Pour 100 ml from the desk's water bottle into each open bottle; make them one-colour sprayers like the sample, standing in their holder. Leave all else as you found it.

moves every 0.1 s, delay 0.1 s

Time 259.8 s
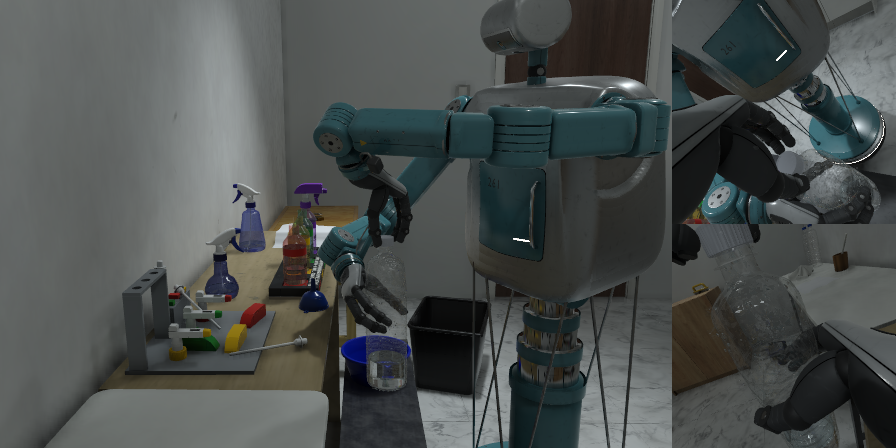C513 R525601506575550456449500414059t515511625i521585626m504587625e531575614 L523564508500600500427500432045t515483625i524425625m506422626e567517470

Lt500503500
hold
R500499500
hold
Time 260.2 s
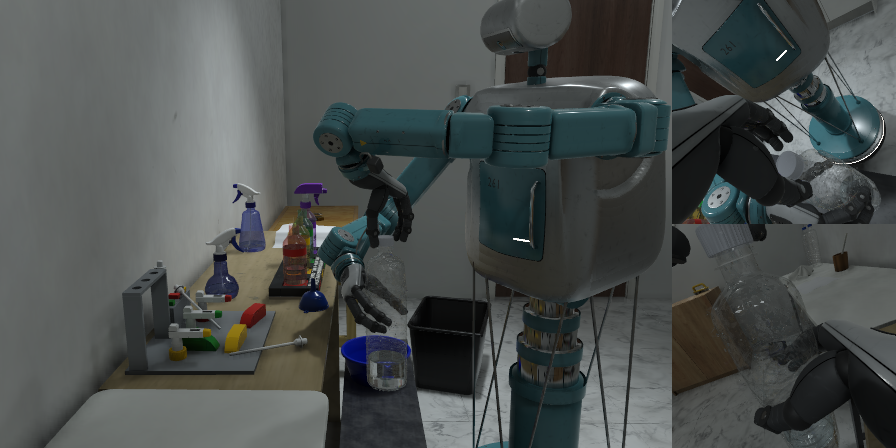C513 R525601506575550456449500414059t515511625i521585626m504587625e531575614 L523564508500600500427500432050t515486625i524421625m506421626e567517470

L500498500
L500489499e500491500
L501480498500498499500
L504478493501492498500
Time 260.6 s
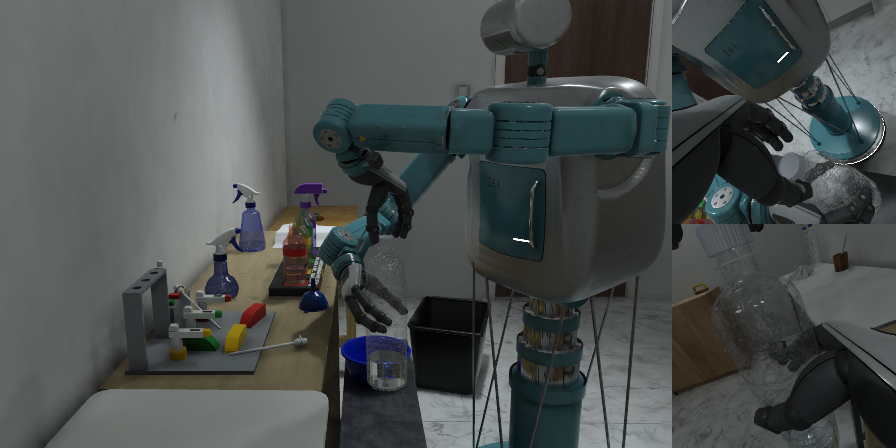C513 R525601506575550456449500414059t515511625i521585626m504587625e531575614 L523560507500600500427500431050t515486625i524421625m506421626e567514470

R500497501 L507481485502486497500
R501488502501501500500 L511485476504478495500
R501476505501502500500 L515487471506471493500
R500459510500504501500 L517487467506467492500e539501458
